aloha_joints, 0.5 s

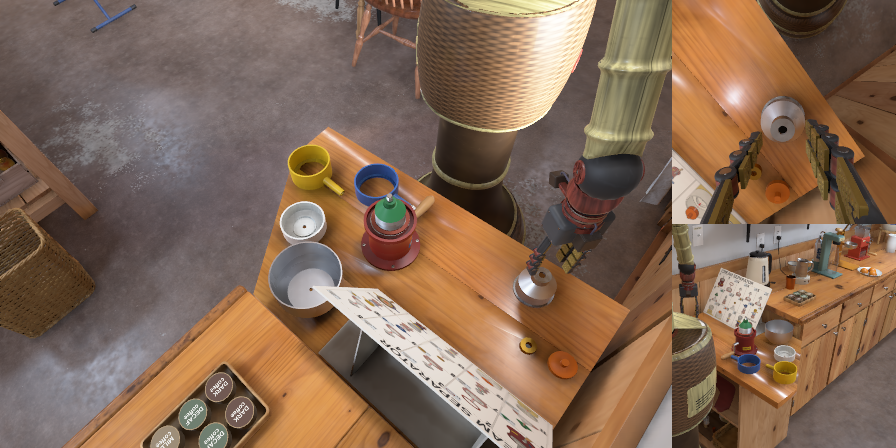R joints 63 39 36 78 0 26 -14, 297 -533 122, 0 0 -100, 75 66 0, 54. Torso joints 410. Base. Camera 209 -1047 921, -35 43 -83, 87 49 -11
[1.106, 0.683, 0.626, 1.367, -0.004, 0.462, -0.249, 0.41, 0.410, 0.000, 0.000, 0.000]

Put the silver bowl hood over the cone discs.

[1.109, 0.735, 0.632, 1.332, -0.001, 0.437, -0.255, 0.41, 0.410, 0.000, 0.000, 0.000]
